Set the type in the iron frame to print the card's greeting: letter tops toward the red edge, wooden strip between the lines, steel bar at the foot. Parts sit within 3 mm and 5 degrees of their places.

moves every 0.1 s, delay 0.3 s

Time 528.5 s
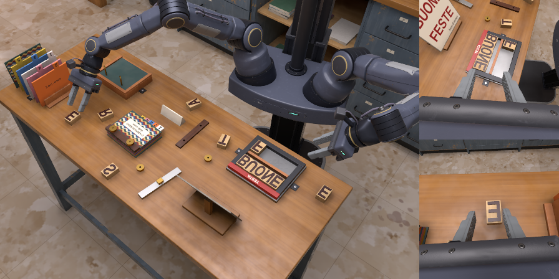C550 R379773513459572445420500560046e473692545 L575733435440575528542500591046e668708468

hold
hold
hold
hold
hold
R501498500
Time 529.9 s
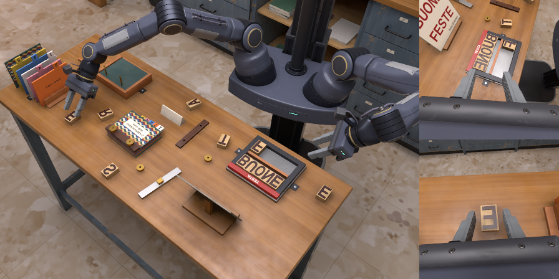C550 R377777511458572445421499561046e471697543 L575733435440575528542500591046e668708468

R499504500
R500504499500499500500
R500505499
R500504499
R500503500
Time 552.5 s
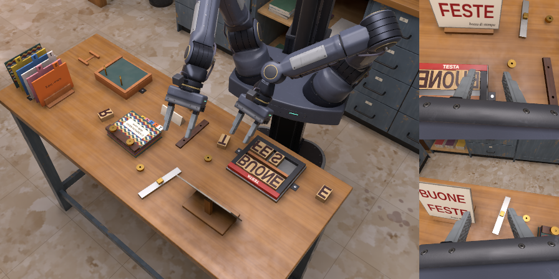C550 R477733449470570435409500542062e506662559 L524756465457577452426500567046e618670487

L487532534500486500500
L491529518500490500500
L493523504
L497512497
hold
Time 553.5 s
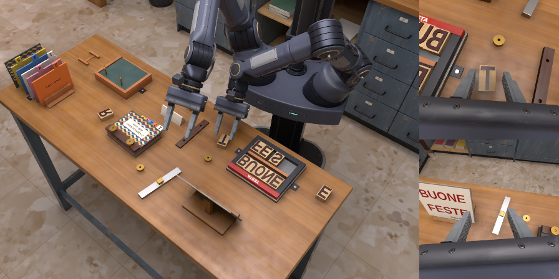C550 R477733449470570435409500542062e506662559 L514776482473577442410500543046e584680492

R503499500 L501499501
R503499500
hold
hold
hold
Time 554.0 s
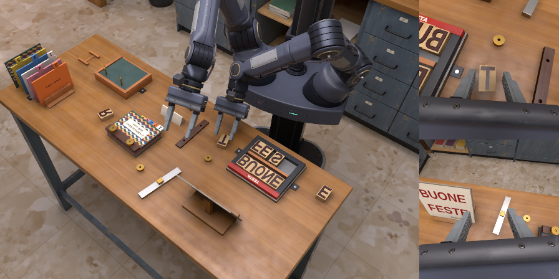C550 R478733449470570435409501542062e506662559 L514776482473577442410500543046e584680492

L501501500
L501503499500499500500
L501505498500498500500
L501505498499498501500
L501505499499498501500
L501505499
L501505499
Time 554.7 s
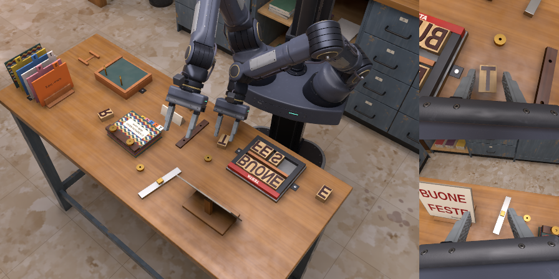C550 R478733449470570435409500542062e506662559 L514778481474577442409500541046e583681492

L501505498
L501503499
L501501500500499500500
hold
L501499501500500500477
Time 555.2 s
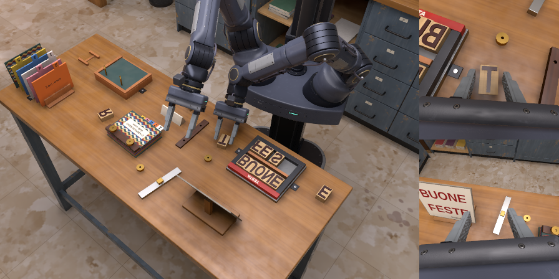C550 R478733449470570435409500542062e506662559 L514781480474576441408500540046e581683492

L501499500
hold
hold
hold
hold
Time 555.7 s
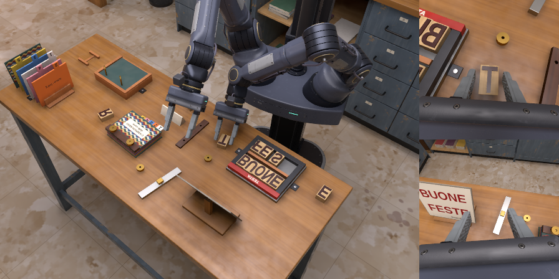C550 R478733449470570435409500542062e506662559 L514781480475576441408500539040e581683492

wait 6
L503489499
L507479497
L516471492500503500500
L528471486500507500500
L539479479500508500500
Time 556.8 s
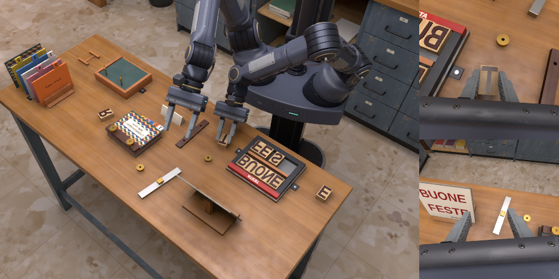C550 R478733449470570435409501542062e506662559 L514778480474576441408500540031e582682492

L547488474500507500500
L550496473500507500500
L551498473500507500500
L550499473500507500500
L551500473500507500500
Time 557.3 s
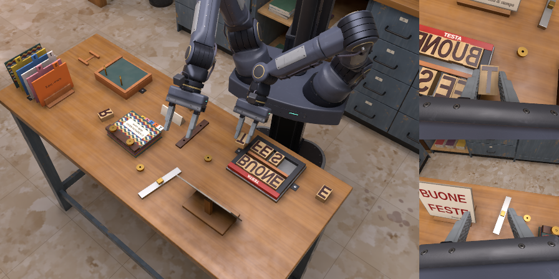C550 R478733449470570435409501542062e506662559 L531768470468576444413500549031e604672489

L549500474500507500500
L547501475500506499500
L538502480500505499500
L526502487500505500500
L512501494
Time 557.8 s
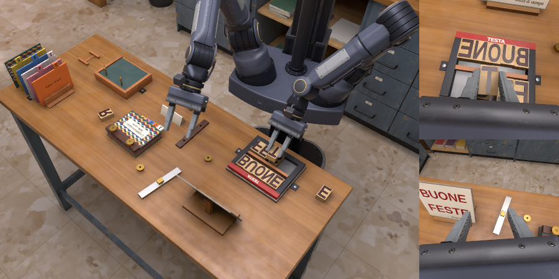C550 R478733449470570435409500542062e506662559 L557768456461576449420500560031e630666492

hold
hold
L500500501
hold
hold
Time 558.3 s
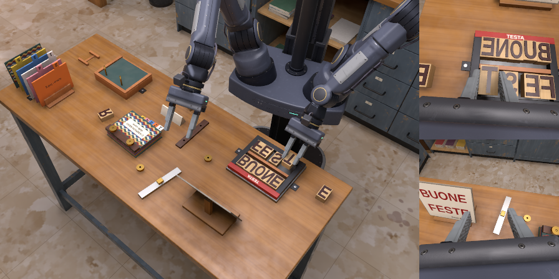C550 R478733449470570435409500542062e506662559 L566769451458577451424500565031e639665495

L500506500
L501513500
L501516501
L500514502
L497509503
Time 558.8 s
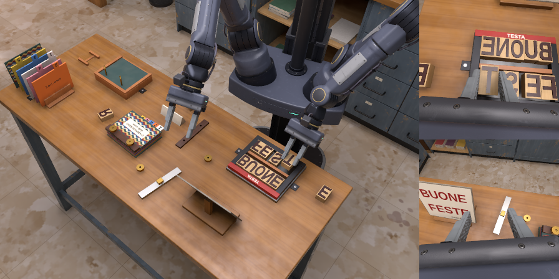C550 R478733449470570435409500542062e506662559 L566771450459577451423500564031e639666494

L496504504
L495502505
L496503505
L497504504
L498502503499500500510
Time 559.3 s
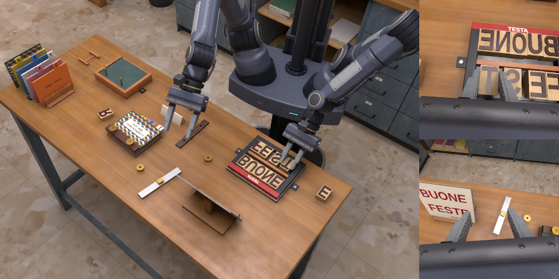C550 R478733449470570435409500542062e506662559 L565777451458576451424500564031e637670487

L499501502499500500505
hold
hold
hold
hold
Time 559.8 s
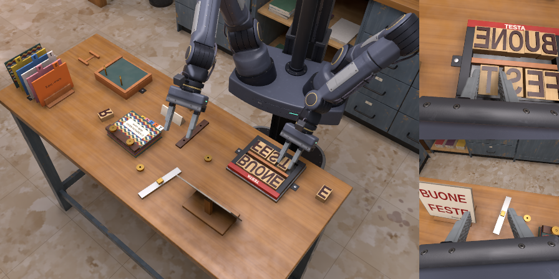C550 R478733449470570435409500542062e506662559 L563778453459576450424500564031e636671485

hold
hold
R510502499501496500500 L501497500
R522506497501493500500 L502494500
R537511494500488500500e504500494 L503487502
R549515492500485500500 L506480505
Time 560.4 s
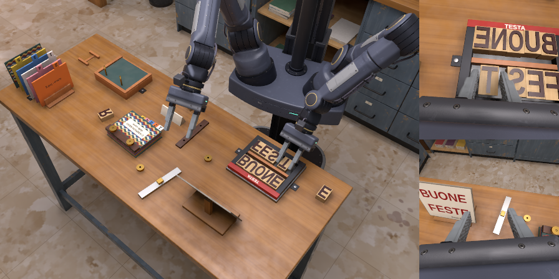C550 R478733449471570435409500542062e506662559 L563778453459576450424500564036e635672485

R554516491501483500500 L515473513499500501500
R555517491501482501500 L526469519498500502500
R554517492500481500500 L537469516497500503500
R553516492500481500500 L543473507497500503500
R544513494501484500500 L539482497497500502500
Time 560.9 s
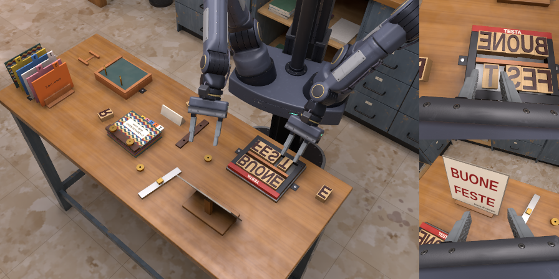C550 R500740444487572431402500519062e507662556 L567769456458575450423500564036e640666495

R535510495501487500500 L530489491
R529509496500489500500 L526493488499500501500
R532510496500488500500 L527488491
R543513494500485500500 L535479499498500501500e510499545
R552516493501482500500 L538469507497500502500e510502562
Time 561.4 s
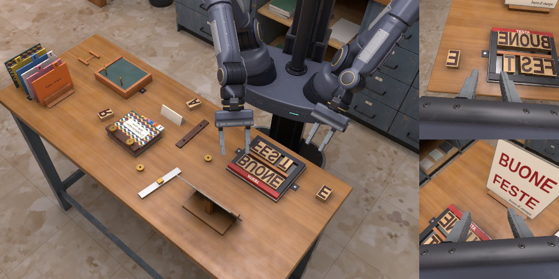C550 R521747441505572431400499492062e505666548 L585759457455572447424500564036e653660521

R556518493501481500500 L540462515497500502500e506507575
R556517493501481500500 L539460516499500500500e494509573
R555517493500481499500 L537465511504500496500
R555518493501480499500e499527465 L538470505507500494500
R556518493500480500500e503529465 L532478502507500494500
